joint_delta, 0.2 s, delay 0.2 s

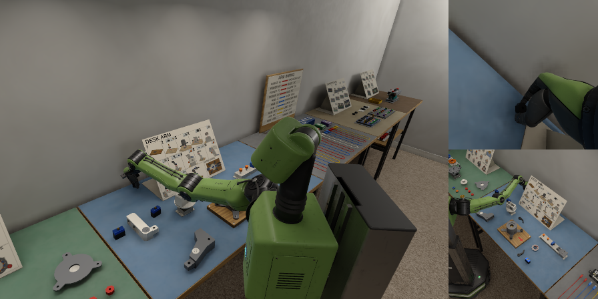R joints 54 37 41 -68 14, 610 -608 35, -15 -15 -98, 72 -69 0, 12, tips 15 27 124, 15 64 126, 6 44 66, -10 42 59. Torso joints 593. Base. Camera 220 489 826, -3 -89 -46, -100 0 6

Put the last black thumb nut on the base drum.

R437453704374497488t501508498i501492498m500501500r500500500
